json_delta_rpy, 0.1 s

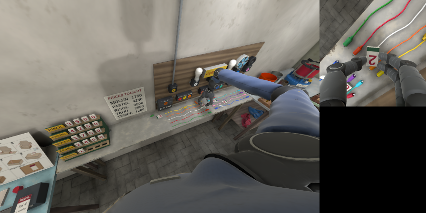R 667 -731 55, 0 1 -100, 71 71 0, 28, tips 0 -27 176, 15 24 177, -15 23 178. Base. Head -21 49. Camera 129 -39 884, 61 -23 -76, -36 -93 0

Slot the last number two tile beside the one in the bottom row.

{"arm": {"grip": 0.09}, "base": {"forward": -0.1, "left": 30.8, "turn_left": -0.1}}
